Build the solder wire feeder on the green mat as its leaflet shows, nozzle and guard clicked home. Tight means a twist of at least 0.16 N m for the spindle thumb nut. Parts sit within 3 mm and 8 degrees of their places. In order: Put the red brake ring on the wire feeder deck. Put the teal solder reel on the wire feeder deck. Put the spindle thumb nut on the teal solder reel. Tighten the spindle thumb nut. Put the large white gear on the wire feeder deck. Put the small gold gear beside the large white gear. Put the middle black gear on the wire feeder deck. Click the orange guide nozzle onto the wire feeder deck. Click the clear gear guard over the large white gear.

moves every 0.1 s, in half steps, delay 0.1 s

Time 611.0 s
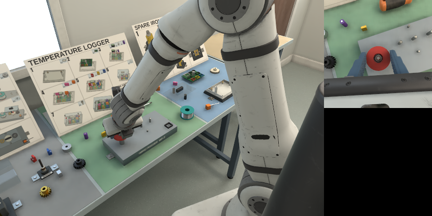C537 R461647400476584548589499546049e526524344

R500526500
R500526500
R500522500
R500520500
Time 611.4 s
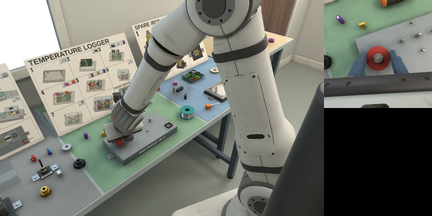C537 R462652400476584548589499546049e522526346

R500516500
R500512500
hold
hold
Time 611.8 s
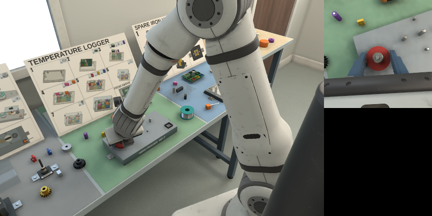C537 R461655400476584548589499546049e519527347

R500502500500500500515
hold
hold
hold
